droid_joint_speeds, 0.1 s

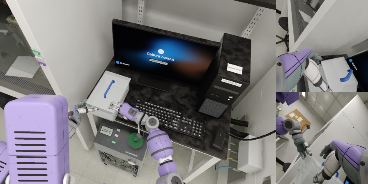R joints 72 39 -54 89 -35 44 89, 527 4 107, 18 78 -59, 0 60 80, 63, tips 15 0 124, 24 79 126, 6 78 125, -10 40 66. L joints 28 18 -19 133 -15 -74 131, 522 152 77, 83 -49 -27, -38 -85 36, 95, tips 15 12 123, 21 -102 126, 3 -95 127, -12 -96 124. Torso joints 442. Camera 71 -250 1016, 55 16 -82, 35 -94 5

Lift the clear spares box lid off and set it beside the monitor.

[0.60, 0.22, -0.31, 0.30, -0.30, -0.32, 0.71, 0.65, 0.010, 0.202, -0.020, -0.010, -0.102, -0.010, 0.000, -0.091, -0.020, 0.000, 0.000, -0.020, -0.10, 0.00, 0.00, 0.11, -0.04, -0.02, 0.00, 0.00, 0.000, 0.000, 0.000, 0.000, 0.000, 0.000, 0.000, -0.016, 0.000, 0.000, 0.000, 0.000, 0.000]
